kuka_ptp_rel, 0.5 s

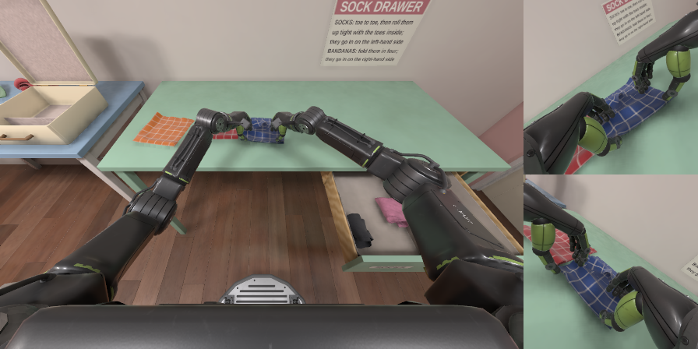R joints 67 25 -71 71 48 -41 37, 678 -59 226, 20 25 -95, 93 27 27, 36, tips 15 22 124, 21 73 125, 4 72 125, -12 73 121, -27 75 109. L joints 49 11 -31 71 32 -55 12, 680 61 227, 21 -26 -94, -92 27 -28, 36, tips 15 -21 125, 21 -72 126, 4 -72 125, -13 -73 122, -28 -75 109. Torso joints 371. Base. Head 0 52. Camera 100 0 694, 61 0 -79, 0 -100 0

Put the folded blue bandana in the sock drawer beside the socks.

R: PTP_REL {A1 -3.74, A2 3.09, A3 1.70, A4 6.21, A5 -8.90, A6 3.05, A7 5.95}
R: GRIP(43.1)
R: SET_thumb({thumb_x 0.1, thumb_y -1.2, thumb_z -0.1})
R: SET_middle({middle_x 0.0, middle_y 1.3, middle_z 0.0})
R: SET_ring({ring_x 0.0, ring_y 1.8, ring_z 0.0})
R: SET_little({little_x 0.1, little_y 1.4, little_z 0.0})
L: PTP_REL {A1 -3.47, A2 3.01, A3 -1.17, A4 5.57, A5 -0.92, A6 4.76, A7 2.42}
L: GRIP(43.8)
L: SET_thumb({thumb_x -0.4, thumb_y 1.6, thumb_z 0.4})
L: SET_index({index_x 0.0, index_y -1.7, index_z 0.5})
L: SET_middle({middle_x 0.4, middle_y -1.4, middle_z 0.3})
L: SET_ring({ring_x 0.0, ring_y -1.6, ring_z 0.0})
L: SET_little({little_x 0.0, little_y -1.4, little_z 0.0})
